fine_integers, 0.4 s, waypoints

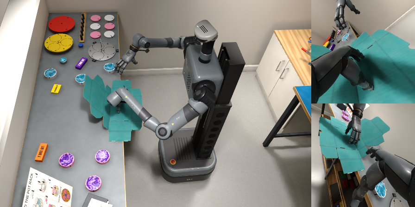R 476 -288 940, 9 8 -99, 75 65 12, 96, tips 17 -36 107, 32 130 106, 6 131 107, -20 130 104. L 555 -18 876, 0 0 -100, 3 100 0, 87, tips 17 6 124, 28 -98 125, 6 -97 124, -17 -98 121. Base. Camera 523 1170 2408, -11 -61 -79, -99 11 5
47618,-28754,93985,12742,28083,1725,9600,1742,-3613,10676,3185,13005,10578,560,13109,10722,-2048,13044,10358,55496,-1794,87616,-452,-31383,63,8676,1690,567,12357,2824,-9776,12497,560,-9742,12432,-1718,-9811,12105,0,0,0

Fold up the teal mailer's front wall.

47538,-28691,93945,12777,28160,1765,9600,1722,-3664,10603,3188,13009,10572,560,13092,10730,-2065,13046,10351,55496,-1794,86016,-417,-31406,79,8660,1725,547,12387,2802,-9880,12452,560,-9712,12432,-1709,-9880,12135,0,0,-4
